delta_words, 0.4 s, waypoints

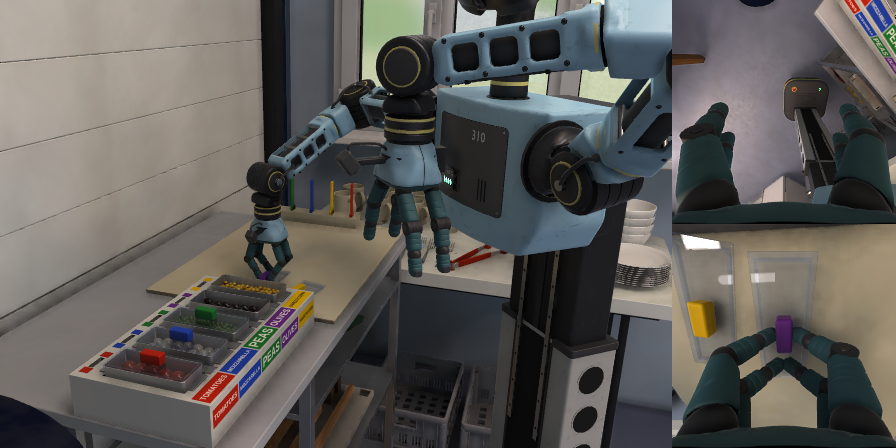R -147 574 1369, 0 100 0, -93 0 36, 11, tips 18 -13 130, 19 14 131, -19 6 128, -19 -6 127. L 88 281 761, 0 100 0, -36 0 93, 112, tips 19 66 131, 19 -66 131, -19 -66 131, -19 66 131. Base. Camera 619, 0 32 95, 100 -1 0

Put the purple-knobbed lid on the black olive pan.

R up 5 close 11t500510496i500483492m500494497r500506497 L right 0 B500500500
